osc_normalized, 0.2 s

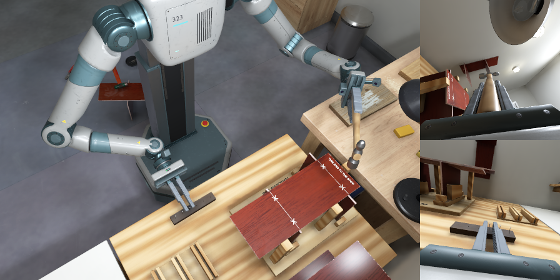R 518 -260 834, 98 1 -19, 1 -100 3, 15. L 638 297 1137, 66 -71 25, -24 12 96, 32. Base. Camera 897 -455 1987, -43 31 -85, 54 84 3

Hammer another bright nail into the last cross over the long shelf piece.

[0.000, 0.000, 0.000, 0.000, 0.000, 0.000, 0.82, 0.000, 0.000, 0.000, 0.000, 0.000, 0.000, 0.66, 0.000, 0.000, 0.000]
